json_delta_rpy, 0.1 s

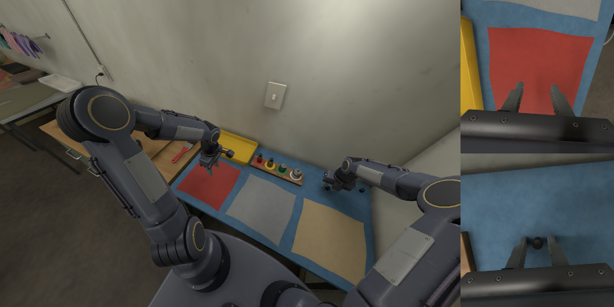R 596 -219 857, 17 1 -99, 1 -100 0, 35. L 373 301 952, 0 0 -100, -100 0 0, 45. Base. Camera 42 37 1540, 58 31 -76, 47 -88 0

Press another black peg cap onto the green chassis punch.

{"right": {"grip": 0.00}}
